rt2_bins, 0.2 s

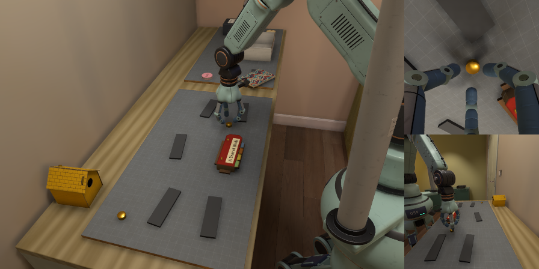R 491 124 52, 0 1 -100, -94 34 0, 37, tips 0 -27 147, 23 13 147, -23 13 146. Base. Camera -254 610 690, 70 -35 -63, -48 -88 -5

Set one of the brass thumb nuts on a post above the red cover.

0 128 125 115 128 128 128 187 128 128 128 128 128 128 128 128 128 128 128 128
